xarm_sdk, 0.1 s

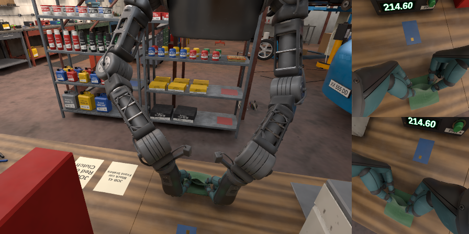R 402 -18 36, -76 38 -53, 58 3 -81, 0, tips 15 38 125, 16 53 126, 6 44 67, -10 41 59. L 406 46 34, -72 -45 -53, -58 -3 82, 0, tips 15 -38 125, 16 -53 126, 6 -44 66, -10 -42 59. Base. Camera 900 12 539, -87 -14 -47, -17 98 3
right.set_servo_cartesian([401.5, -18.3, 35.8, -123.2, -14.2, 72.4])
right.set_gripper_position(0)
right.move_thumb(14.6, 38.0, 124.9)
right.move_index(16.4, 53.4, 125.9)
right.move_middle(6.2, 43.8, 67.4)
right.move_ring(-10.0, 41.3, 59.4)
left.set_servo_cartesian([406.2, 46.4, 33.5, 122.8, -13.6, -66.9])
left.set_gripper_position(0)
left.move_thumb(14.9, -37.6, 125.3)
left.move_index(16.3, -53.3, 126.1)
left.move_middle(6.3, -44.0, 66.4)
left.move_ring(-10.1, -41.9, 59.1)
base.move(0.0, 0.0, 0.0)

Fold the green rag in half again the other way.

right.set_servo_cartesian([405.5, -18.3, 38.8, -123.2, -14.2, 72.4])
right.set_gripper_position(36)
right.move_thumb(15.6, 31.0, 123.9)
right.move_index(15.4, 63.4, 124.9)
right.move_middle(6.2, 43.8, 73.4)
right.move_ring(-10.0, 40.3, 65.4)
left.set_servo_cartesian([410.2, 46.4, 37.5, 122.9, -13.7, -67.0])
left.set_gripper_position(30)
left.move_thumb(14.9, -30.6, 124.3)
left.move_index(15.3, -64.3, 125.1)
left.move_middle(6.3, -43.0, 73.4)
left.move_ring(-10.1, -39.9, 66.1)
base.move(0.0, 0.2, 0.0)
